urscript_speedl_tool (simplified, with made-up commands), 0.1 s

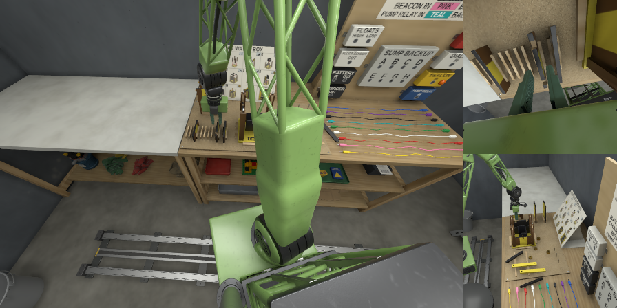R -71 525 571, 0 100 0, 100 0 -5, 24. Camera 599, 0 81 59, 100 0 0

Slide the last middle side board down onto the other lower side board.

speedl(in_tool([0.009, -0.001, 0.062, 0.00, 0.00, 0.00]), a=5)
rq_move(196)
